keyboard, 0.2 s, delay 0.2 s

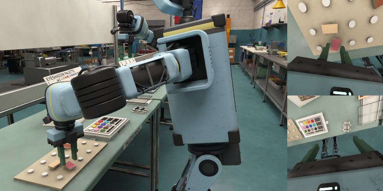R -98 111 1243, 0 100 0, 31 0 95, 110. L -264 418 692, 1 100 0, 66 0 75, 34. Base. Camera 467, 0 26 97, 100 0 0

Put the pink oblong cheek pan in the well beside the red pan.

L> a1 f8 w1 j1
